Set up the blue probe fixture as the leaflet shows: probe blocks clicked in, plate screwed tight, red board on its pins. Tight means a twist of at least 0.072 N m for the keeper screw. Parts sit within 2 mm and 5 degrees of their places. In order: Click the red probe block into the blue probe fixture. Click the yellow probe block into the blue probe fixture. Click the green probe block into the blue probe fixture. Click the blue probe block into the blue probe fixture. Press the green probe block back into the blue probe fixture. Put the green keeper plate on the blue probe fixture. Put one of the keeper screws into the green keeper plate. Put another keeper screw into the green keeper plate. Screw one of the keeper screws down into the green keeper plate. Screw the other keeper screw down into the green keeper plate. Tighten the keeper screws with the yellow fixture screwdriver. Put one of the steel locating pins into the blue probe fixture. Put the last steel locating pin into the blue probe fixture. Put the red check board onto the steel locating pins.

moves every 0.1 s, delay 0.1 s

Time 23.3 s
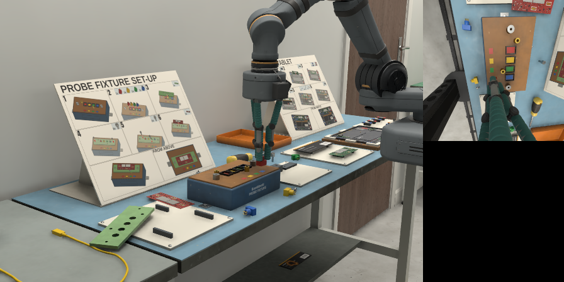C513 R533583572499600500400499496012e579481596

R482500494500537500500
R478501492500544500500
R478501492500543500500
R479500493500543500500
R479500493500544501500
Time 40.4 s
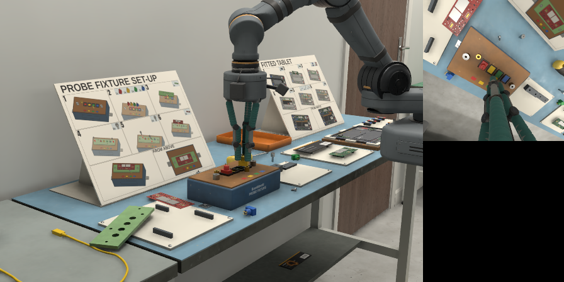C513 R521583571500600500440500580012e572485590

R485507498500527501500
R492505499500515501500
R497502499500505501500
hold
hold
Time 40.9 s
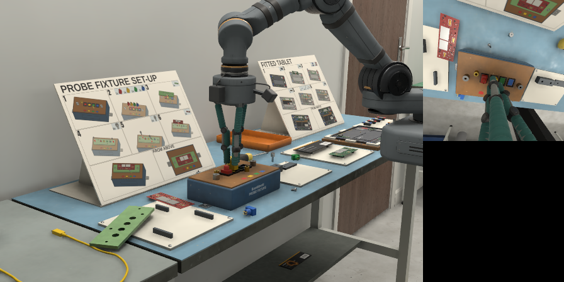C513 R516585570500600500469500595012e567489588

R500501500
R500502500500499500500
R500503500
R500503500
R500503501
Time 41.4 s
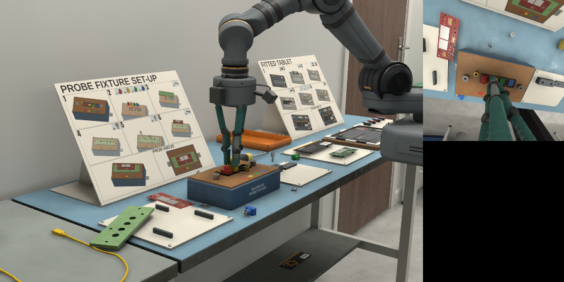C513 R516586570499600500468500595012e567489587

R500503500
R500502500
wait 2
R500504500
R500506500
R500510500
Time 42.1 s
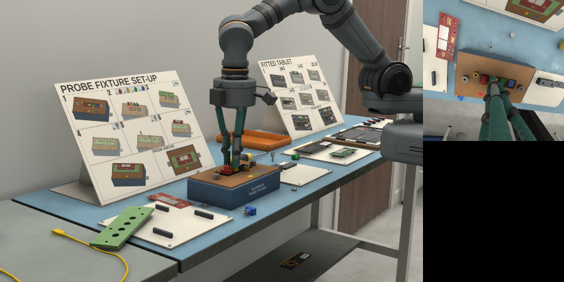C513 R516586570499600500468500595012e567489587

R500512500
R500511500
hold
R500506500
R500501500
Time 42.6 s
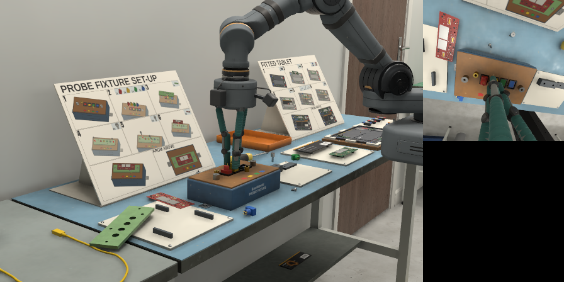C513 R516587570499600500468500595012e567489587

R500499500
R500498500
R500497500
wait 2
R500498500500500500506
R500499500
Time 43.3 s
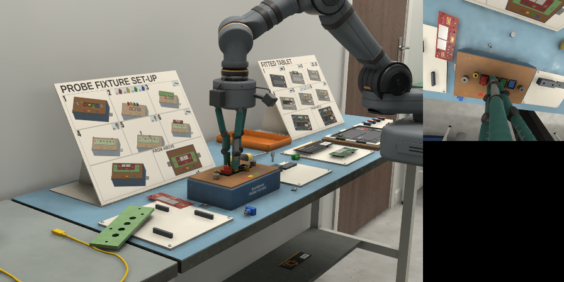C513 R516587570500600500468500595012e567489587

hold
hold
R500494500
R501487500
R501489501
